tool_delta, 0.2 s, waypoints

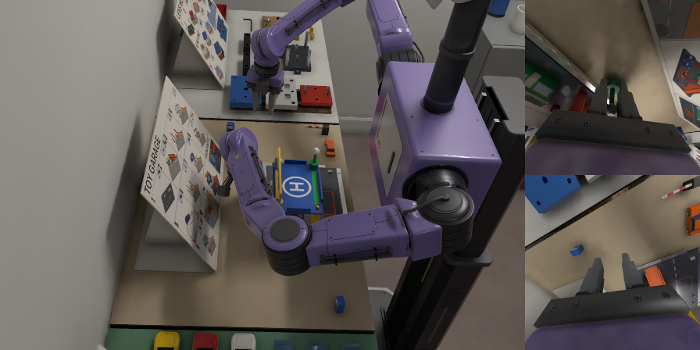R 56 935 1246, 0 100 0, 97 0 -25, 34. L 29 1037 999, 18 97 19, -72 0 70, 21. Base. Camera 1058, 4 69 72, 100 -6 0

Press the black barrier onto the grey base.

R500500500 L500500500500500500480 B500500500
